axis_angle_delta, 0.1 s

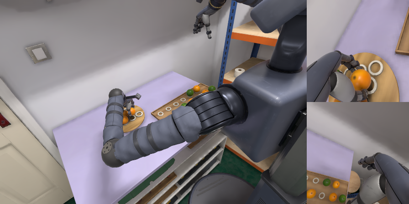R 500 -60 453, 0 0 -100, 100 0 0, 96, tips 15 -12 123, 21 106 124, 4 106 125, -13 107 122, -28 104 102. L 558 380 78, 0 0 -100, -90 43 0, 43, tips 15 -18 124, 24 -75 125, 6 -76 125, -10 -43 56, -22 -42 51. Base. Camera -197 464 706, 75 -23 -62, -38 -92 -11

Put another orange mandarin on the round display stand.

right position: 0.0 0.0 0.0
left position: -0.1 0.3 -1.9; rotation: -0.83 0.50 -0.24 0.1; gripper: 2.8; thumb: 0.0 -1.7 -0.3; index: -0.1 0.8 -0.1; middle: 0.0 1.0 -0.2; ring: 0.0 0.0 0.0; little: 0.0 0.0 0.1
base: 0.0 0.0 0.0
